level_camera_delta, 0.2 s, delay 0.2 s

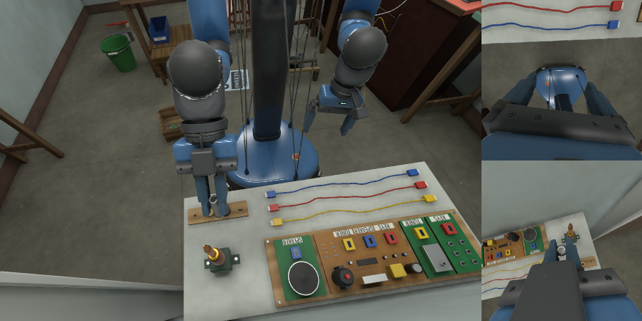R -71 365 131, 3 77 -63, -100 0 -4, 18. L 205 491 396, -10 99 -8, -99 -9 9, 94. Base. Camera 637, -6 85 52, 100 7 0

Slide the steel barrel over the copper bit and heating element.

R480480442500503500482 L500500500
